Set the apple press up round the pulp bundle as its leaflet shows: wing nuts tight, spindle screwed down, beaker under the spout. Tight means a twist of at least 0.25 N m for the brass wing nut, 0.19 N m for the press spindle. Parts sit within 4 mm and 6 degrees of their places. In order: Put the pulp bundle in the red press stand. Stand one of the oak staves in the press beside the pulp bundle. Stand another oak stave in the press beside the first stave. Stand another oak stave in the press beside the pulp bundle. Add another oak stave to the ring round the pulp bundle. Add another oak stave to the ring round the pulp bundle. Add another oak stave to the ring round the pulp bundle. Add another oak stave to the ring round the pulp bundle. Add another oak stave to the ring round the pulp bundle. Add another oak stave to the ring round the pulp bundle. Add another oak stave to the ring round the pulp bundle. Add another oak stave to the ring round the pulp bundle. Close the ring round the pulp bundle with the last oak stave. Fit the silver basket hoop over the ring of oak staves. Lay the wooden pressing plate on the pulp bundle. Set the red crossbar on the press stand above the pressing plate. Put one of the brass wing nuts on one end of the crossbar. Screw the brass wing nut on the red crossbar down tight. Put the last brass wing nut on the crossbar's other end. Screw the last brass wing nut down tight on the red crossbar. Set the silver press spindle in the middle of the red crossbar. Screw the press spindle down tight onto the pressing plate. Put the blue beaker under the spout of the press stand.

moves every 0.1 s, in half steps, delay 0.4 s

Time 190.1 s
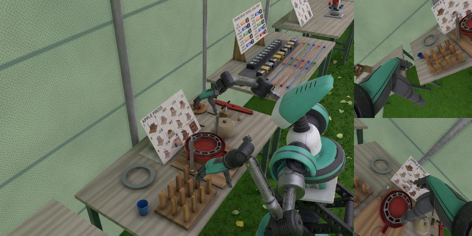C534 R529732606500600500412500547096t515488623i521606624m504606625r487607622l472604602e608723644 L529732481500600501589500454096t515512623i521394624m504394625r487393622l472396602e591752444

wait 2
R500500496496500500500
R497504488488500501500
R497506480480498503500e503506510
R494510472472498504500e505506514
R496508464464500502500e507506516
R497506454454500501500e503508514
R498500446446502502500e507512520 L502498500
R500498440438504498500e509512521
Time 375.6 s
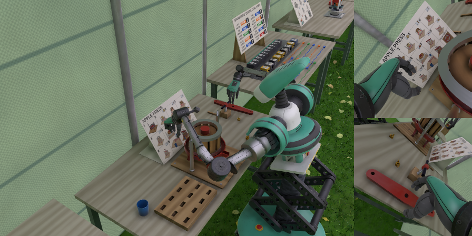C534 R594814761500600500444499417068t515505625i523588626m506588626r490540566l479539560e666761730 L488772613500600500549500413042t515482624i524425625m506425625r490460566l479461560e539762528

R502498500
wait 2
R495516490500502500500e500498500
R489534483e502502498
R487550481500504500500
R489556483
R493548490500502500500
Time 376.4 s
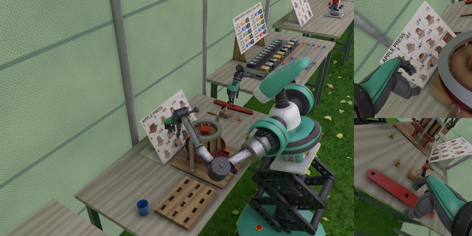C534 R594814762500600500444500417068t515505625i523588626m506588626r490540566l479539560e667761730 L488772613500600500549500413042t515482624i524425625m506425625r490460566l479461560e539762528

R498534496
R502518500
hold
Rm500501500
hold
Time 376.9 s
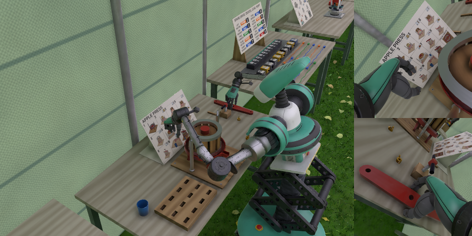C534 R591826758500600500442500419068t515505625i523588626m506588626r490540566l479539560e666764730 L488772613500600500549500413042t515482624i524425625m506425625r490460566l479461560e539762528

hold
R502502500t500504500i500496500m500496501
R502500500
Ri500496500m500496500
R502500502t500501500i501500500m500499500
Rt500510500i500496500m500495499r500500499l500501499
Rt501519498i499491499m500491498r500500497l501500497
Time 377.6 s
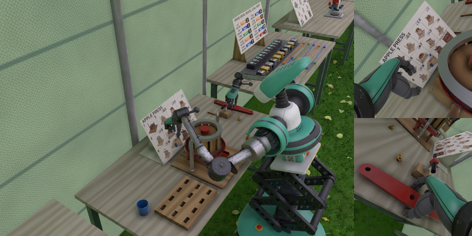C534 R591826758500600500442500419068t515505625i523588626m506588625r490540566l479539560e666764730 L488772613500600500549500413042t515482624i524425625m506425625r490460566l479461560e539762528

Rt501520497i499489499m500489498
Rt501516497i499491499m500491499r500500497l501501497
Rt502522495i499487498m500488498r500500497l501500497
hold
Rt502525494i499485498m500486497r500500497l500500498
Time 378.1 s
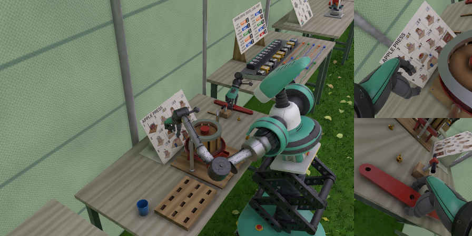C534 R592826758500600500442500419050t515515625i523581625m506581625r490540565l479539559e666764730 L488772613500600500549500413042t515482624i524425625m506425625r490460566l479461560e539762528

Rl500500498
Rr500501497
R502496500i499486498l500501498
R502488500
R502476502
R502462506r499501499l500501499
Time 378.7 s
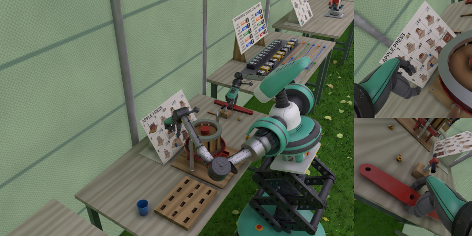C534 R591826758500600500442500419046t515517624i523578625m506578625r490540560l479539554e666764730 L488772613500600500549500413042t515482624i524425625m506425625r490460566l479461560e539762528

R507452510
R509442511
R507436508r500501499
R502432504
R496426494500504498500
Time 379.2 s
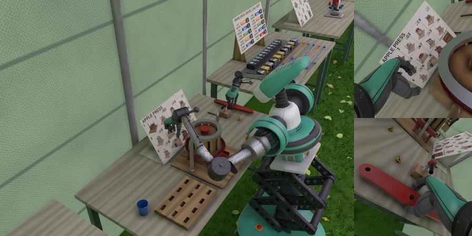C534 R592823758500600500442500419046t515517624i524578625m507578625r490541557l479541552e667763730 L488772614500600500549500413042t515482624i524425625m506425625r490460566l479461560e539762528

R487408485500510500500e508466503
R472408468500518500500
R457426453500530500500
R446456442500536500500
R444476440500538500500
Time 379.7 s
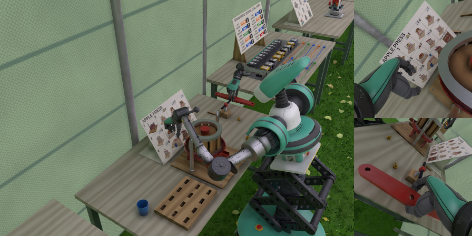C534 R593808760500600500441500419046t515517624i524578625m507578625r490542556l478541551e668759730 L488772614500600500549500413042t515482624i524425625m506425625r490460566l479461560e539762528

R448488443500534500500
R459492457500528500500
R474494472500518502500
hold
hold
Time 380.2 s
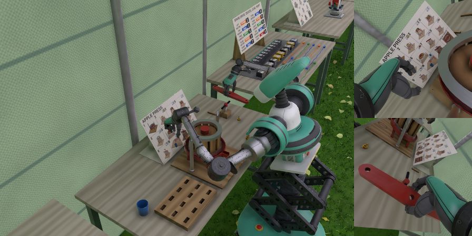C534 R584794750500600500425500433046t515517624i524578625m507578625r490542556l478541551e672754730 L488772613500600500549500413042t515482624i524425625m506425625r490460566l479461560e539762528

hold
hold
hold
B497504500
B491510500
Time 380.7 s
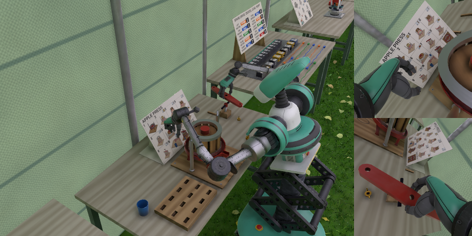C534 R576793743500600500415500447046t515517624i524578625m507578625r490542556l478541551e672755730 L488772614500600500549500413042t515482624i524425625m506425625r490460566l479461560e539762528

B484519499
B478526500
B473533500
B469537500
B466541500
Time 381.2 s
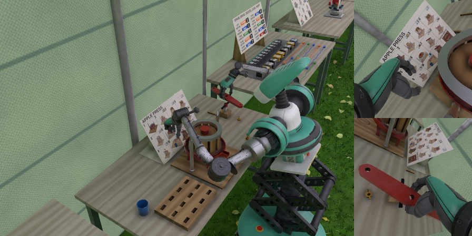C534 R576794740500600500415500447046t515517624i524578625m507578625r490542556l478541551e672755728 L488773611500600500549500413042t515482624i524425625m506425625r490460566l479461560e539762526

B463544500
B461546500
B462546500
B464544501
B466540500
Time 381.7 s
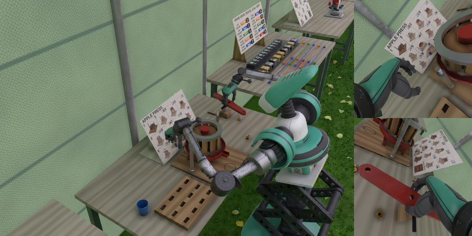C534 R578793720500600500415500447046t515517624i524578625m507578625r490542556l478541551e674755707 L490772591500600500549500413042t515482624i524425625m506425625r490460566l479461560e540762505

B470535500
B475529500
B481523500
B487516500
hold
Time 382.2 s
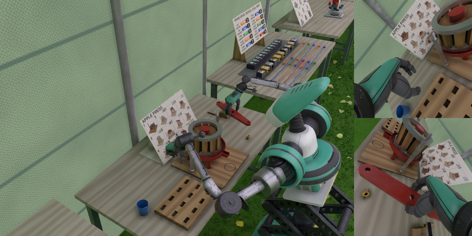C534 R580793688500600500415500447046t515517624i524578625m507578625r490542556l478541551e676755678 L492773559500600500549500413042t515482624i524425625m506425625r490460566l479461560e542762476

hold
hold
hold
hold
hold
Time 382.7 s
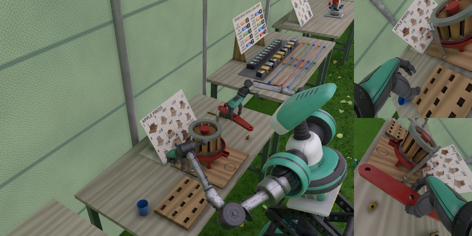C534 R581793677500600500415500447046t515517624i524578625m507578625r490542556l478541551e677755665 L493772548500600501549500413042t515482624i524425625m506425625r490460566l479461560e543762463

hold
hold
hold
hold
hold
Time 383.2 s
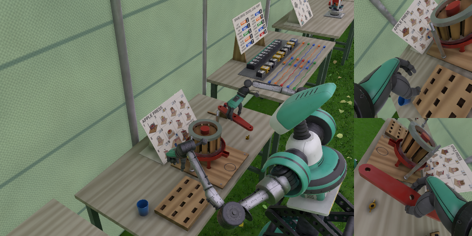C534 R581793677500600500415500447046t515517624i524578625m507578625r490542556l478541551e677755665 L493772548500600500549500413042t515482624i524425625m506425625r490460566l479461560e543762463

R500470496
R496442494500504500500
R487408485500510500500
R478396473500516500500
R465392458502524500500
R454400447500530500500e468464500
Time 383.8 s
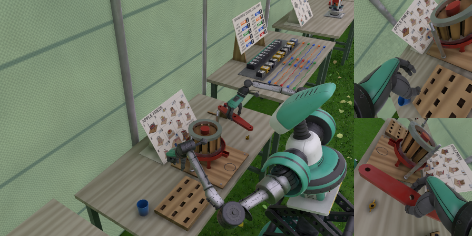C534 R581792677500600500415500447046t515517624i524578625m507578625r490542556l478541551e677754665 L493772548500600500549500413042t515482624i524425625m506425625r490460566l479461560e543762463

R446412440500536500500e464462498
R441426436500540500500e460460495
R439438434502542500500
R439446432500542502500
R441460432500542502500
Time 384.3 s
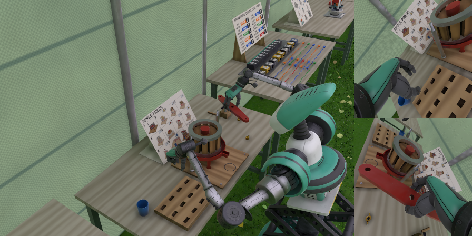C534 R574769670500600500408500461046t515517624i524578625m507578625r490542556l478541551e671748666 L493772548500600500549500413042t515482624i524425625m506425625r490460566l479461560e543762463

R439462434500542502500
R439464434500542500500e436456478
R441464432500542500500e434454472
R441464432500542500500e429450463
R439464432502542502500
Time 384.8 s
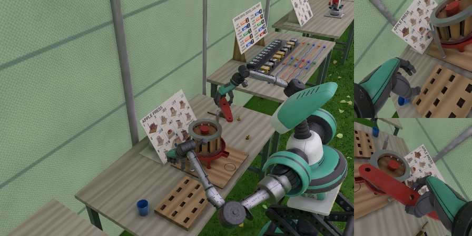C534 R559755654500600500400500495046t515517624i524578625m507578625r490542556l478541551e659739664 L493773548500600500549500413042t515482624i524425625m506425625r490460566l479461560e544761463

R439472434502542502500
R441484434500542502500
R446508440500538500500
R452532447500532500500
R470548466500522500500e466502474
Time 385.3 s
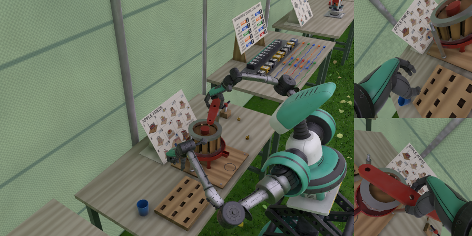C534 R543747638500600500405500531046t515517624i524578625m507578625r490542556l478541551e642728656 L493772548500600500549500413042t515482624i524425625m506425625r490460566l479461560e543762463

R487548483
R500530496
R504510500500500502500
hold
hold
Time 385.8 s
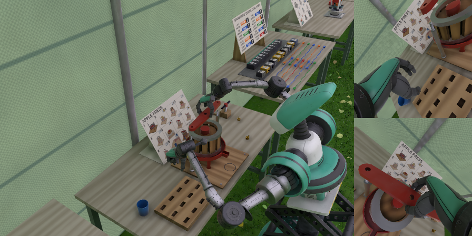C534 R530752624501600500418501558046t516517624i524578625m507578625r490542556l478541551e626724644 L492773548500600500549500413042t515482624i524425625m506425625r490460566l479461560e543762463

hold
R502500500
R504504502
R504508502
R504508500
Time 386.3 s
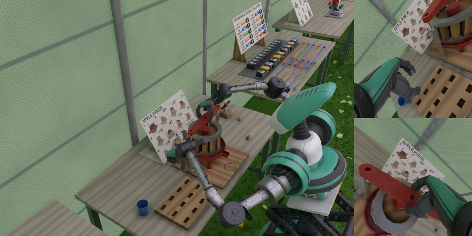C534 R530756624500600500419500559046t516517624i524578625m507578625r490542556l478541551e626725645 L493772548500600500549500413042t515482624i524425625m506425625r490460566l479461560e543762463

hold
R502502498
R502502500
R502506500
R502506500
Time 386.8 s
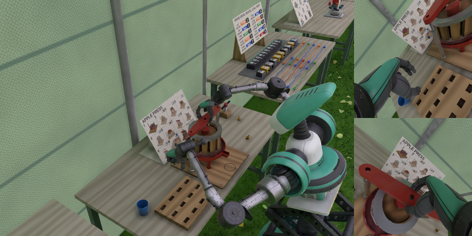C534 R530758624500600500419500559046t516517624i524578625m507578625r490542556l478541551e627726646 L493772548500600500549500413042t515482624i524425625m506425625r490460566l479461560e543762463

R502504500
R502500500
hold
Rt501525495i500487498m499486496r500501500l500501500
hold
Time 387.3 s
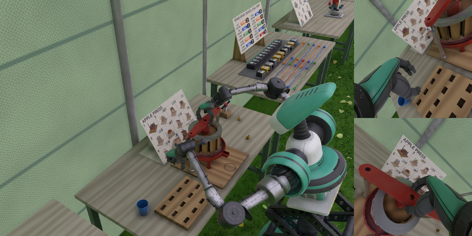C534 R530761624500600500419500559046t516517624i524578625m507578625r490542556l478541551e627727646 L493772548500600500549500413042t515482624i524425625m506425625r490460566l479461560e543762463

hold
hold
hold
R502494496
hold
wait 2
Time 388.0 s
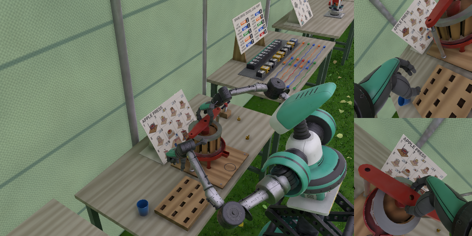C534 R530761624500600500419500559046t516516625i525577625m506577625r490543556l478542551e627728647 L493772548500600500549500413042t515482624i524425625m506425625r490460566l479461560e543762463

R500504500
R500512500
R500520500
R502520500
R502520500
R502514500
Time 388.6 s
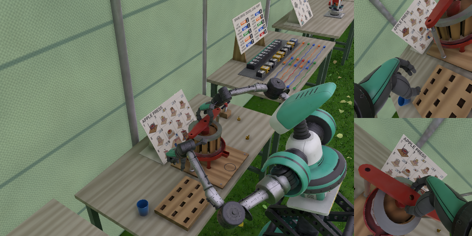C534 R530762624500600500419500559046t515516625i525577625m506577625r490543556l478542551e627728647 L493772548500600500549500413042t515482624i524425625m506425625r490460566l479461560e543762463

R502508500
R502506498
hold
hold
R500500500t501520496i499491499m500490497
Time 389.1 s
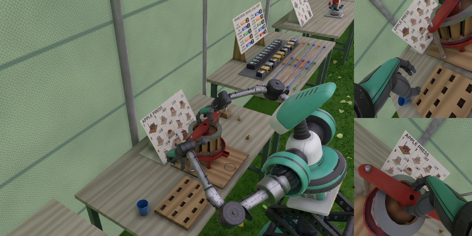C534 R530768624500600500419500559046t515516625i525577625m506577625r490543556l478542551e627730648 L493772548500600500549500413042t515482624i524425625m506425625r490460566l479461560e543762463

Rt500507499i499497499m500497499
R502498500t500499500i500501500m500501500
Rt500499500i500501500m500501500
Rt500498500i500502500m500502500
R500496500t500498500i500502500m500502500
Rt500494500i500505500m500505500r500499501l500499501
R500492498t500494500i500506500m500506500r500500503l500500503
R502474498t500496500i500504500m500504500r500499504l500499504e500484494
R504450500r500497505l501498506e504476494
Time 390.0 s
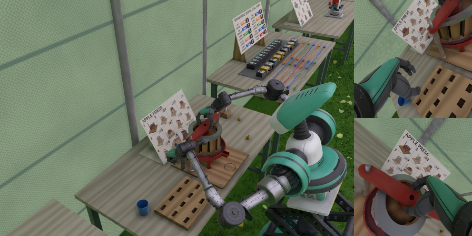C534 R530768624500600500419500559050t515514625i524579625m506579625r490543556l478542551e627731648 L493772548500600500549500413042t515482624i524425625m506425625r490460566l479461560e543762463

R520432503500502500500i499500500r500498506l501498503e514466495
R540432503500504500500
R573458507500508500500r500501503l500500502
R595494514500512500500r500500502
R606526523500514500500
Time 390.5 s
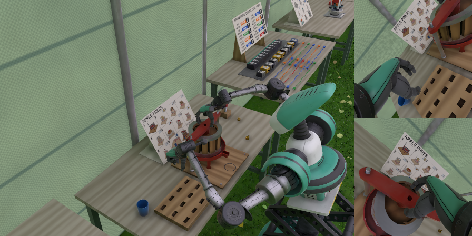C534 R530763624500600500419500559062t515508625i524585625m506585625r490541560l478541555e627728647 L493773548500600500549500413042t515482624i524425625m506425625r490460566l479461560e543762463

R606540529500514500500
R603548533500514498500l501499501e587522542
R599550537500516498500e589524536
R595552546500516498500e590528530
R594554552500514498500
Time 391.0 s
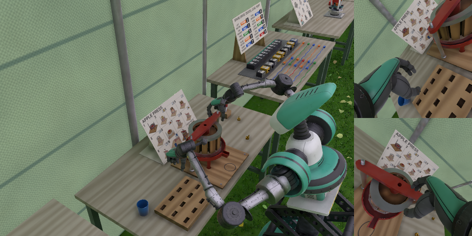C534 R548757626499600500424499564063t515508625i524585625m506585625r490540566l478540559e640725654 L493772548500600500549500413042t515482624i524425625m506425625r490460566l479461560e543762463

R588554560500514498500
R584554562500514498500
R577558567500514498500
R571562567500514498500
R563570568500512498500
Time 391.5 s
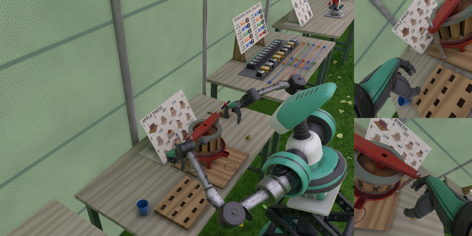C534 R570768635498600500432499573063t515508625i524585625m506585625r490540566l479539560e662733663 L493772548500600500549500413042t515482624i524425625m506425625r490460566l479461560e543762463

R555576566500512498500
R546586563500510498500
R540592555500510500500
R529598542
R520598531500504500500
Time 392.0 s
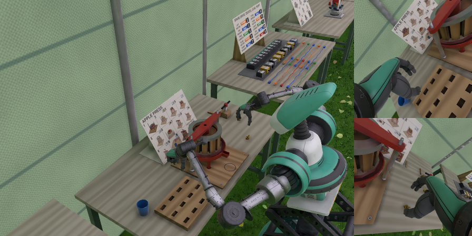C534 R591784653499600500441499581063t515508625i524585625m506585625r490540566l479539560e686745663 L493772548500600500549500413042t515482624i524425625m506425625r490460566l479461560e543762463

R511584519
R507564510
R502534502502502502500
hold
hold
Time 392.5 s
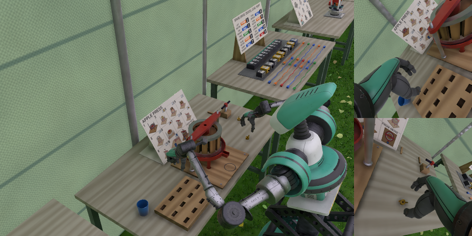C534 R600805664500600500446500584063t515508625i523585625m506585625r490540566l479539560e698752660 L493772548500600500549500413042t515482624i524425625m506425625r490460566l479461560e543762463

hold
R500500500
R500502500t500502500i500497500m500497500
R502514502500500498500t500508500i500492500m500492500
R504530504t500511500i500488500m500488500
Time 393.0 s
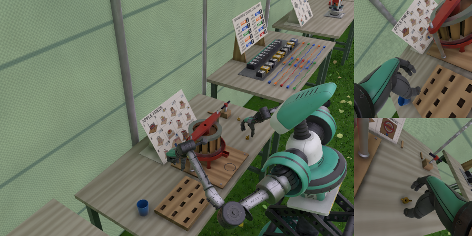C534 R601816666499600500448499585063t515508625i523585625m506585625r490540566l479539560e698754660 L493772548500600500549500413042t515482624i524425625m506425625r490460566l479461560e543762463

R504542502t500511500i500493500m500490500
R502544502t500503500i500495500m500495500
R502538500t500503500i500497500m500498500e490500505
R502528500t500502499m500499500
R500514500t500509498i500495499m500496499r500500498l500500498
Rt501515498i500494499m500493499r500500497
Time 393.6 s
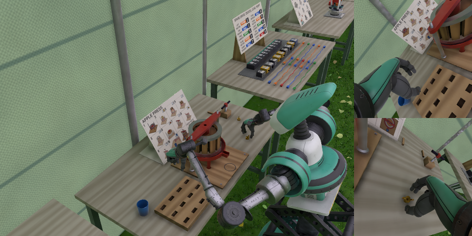C534 R602822667500600500448500585042t515518625i523575625m506574625r490540566l479539560e697755660 L493772548500600500549500413042t515482624i524425625m506425625r490460566l479461560e543762463

Rt501513498l501500497
Rm500498500r500500497l501501497
R500510504500500500500t501507499i500501500m500502500r500500497
Rt500501501i500503501r500500497l500500498
Rt500498501i500504501m500503501r500500497l500500498
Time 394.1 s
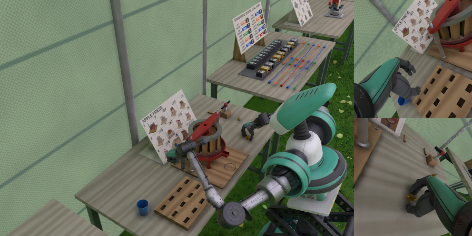C534 R602826667500600500448500585036t515520624i523571625m506571624r490540565l479539559e696755661 L493772548500600501549500413042t515482624i524425625m506425625r490460566l479461560e543762463

R502506502t500502500i500499500m500497500r500501498l500501499
R502502502t501505499i500496500m500494499l500501499
R502500502m500495499r500501498l500501498
Rt500504500i500498500m500498500
Rt500497501m500500501
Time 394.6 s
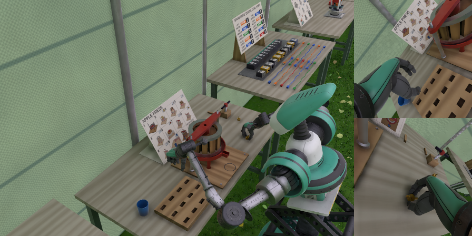C534 R602826666500600500447500585024t515529623i523567624m506569624r490540560l479539554e696755661 L493772548500600500549500413042t515482624i524425625m506425625r490460566l479461560e543762463

Rt499493502i500502501m500501502r499501501l500500501
Rm500501501r499500504l500499504
Rt500498500i500500501m500499500r500500505l500499505
R500502500t500506499i500496500m500496499
Rt501512497i499493498m500493498r500500499l501500499
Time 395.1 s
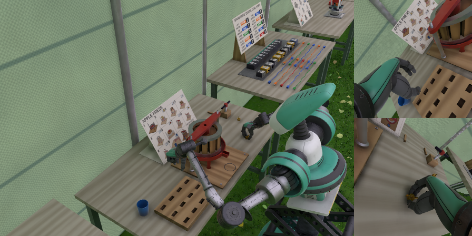C534 R602826667500600500448500585017t516532623i523564625m506564624r490541558l479541552e696755661 L493772548500600500549500413042t515482624i524425625m506425625r490460566l479461560e543762463

Rt501513497i499492498m500493498r500500497
Rt501511497i499493498m500493498
Rr500501497l500501498
Rt501511497i499493498l500501498
Rt501512497r500501497l500501498
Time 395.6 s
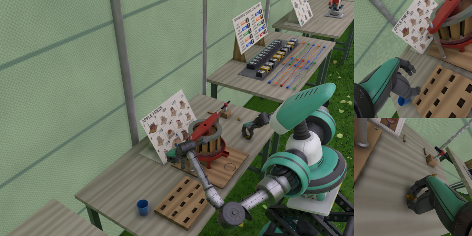C534 R602826667500600500448500585018t515531623i524564625m506563625r490541563l478540557e696755661 L493772548500600500549500413042t515482624i524425625m506425625r490460566l479461560e543762463

R500498500l500501498
R500480500
R500458500r499501499
R498438498
R496426494
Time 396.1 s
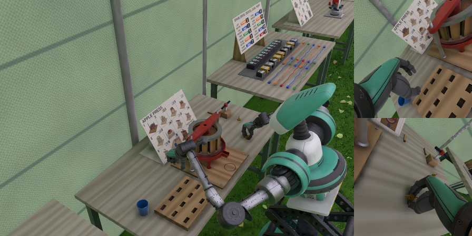C534 R602826667500600500448500585014t516533623i523562625m507561625r490542558l479541553e696755661 L493772548500600500549500413042t515482624i524425625m506425625r490460566l479461560e543762463

R487414489
R477402484500498500500
R466396474500494498500
R456394467500494498500
R445400458500492500500e431454517
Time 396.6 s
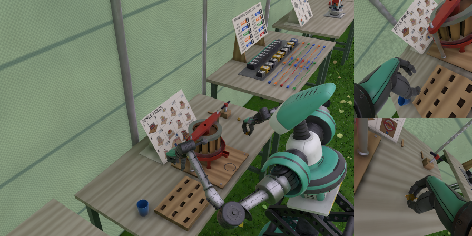C534 R601816666500600500448500585014t516533624i523562625m507561625r490543556l478542551e698753660 L493772548500600500549500413042t515482624i524425625m506425625r490460566l479461560e543762463

R436408450500492500500e423450515
R430418445500492500500
R426428439500492500500
R420434437500490500500
R417440436500488500500e403454487
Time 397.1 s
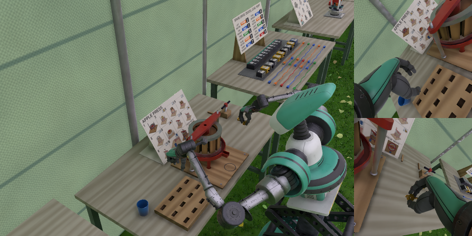C534 R592791660500600500444500583014t516533624i523562625m507561625r489543556l478542551e688747663 L493772548500600500549500413042t515482624i524425625m506425625r490460566l479461560e543762463

R415446432498488500500
R413450430500490502500
R411456430500490502500
R411456430500488502500e407466458
R411458430500488500500e408468450
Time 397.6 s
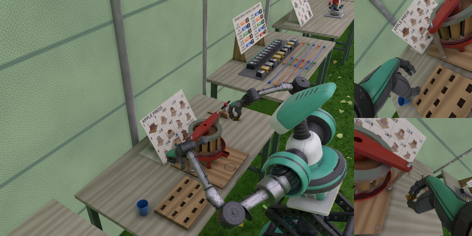C534 R575774647501600500439500579014t516533624i523562625m507561625r489543556l478542551e665735663 L493772548500600500549500413042t515482624i524425625m506425625r490460566l479461560e543762463

R411456428500488502500t500512496i499494499m499493497e410470442
R411456428500488502500e416476438
R413454430500488502500e421476431
R413458430500488502500e421482423
R411458430500490502500e426484415
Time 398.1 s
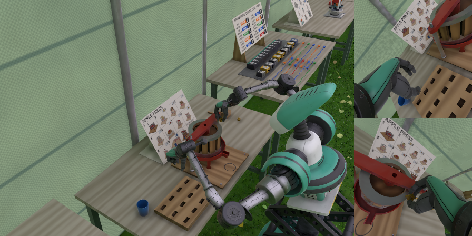C534 R551761628501600500431501572014t516533624i523562625m507561625r489543556l478542551e640726654 L493773548500600500549500413042t515482624i524425625m506425625r490460566l479461560e543762463

R409464430500490502500e427490405
R409470430500488502500e433496398
R417498436500488504500e442510410
R432528447500492504500e455522429
R458550469500496502500e476530468
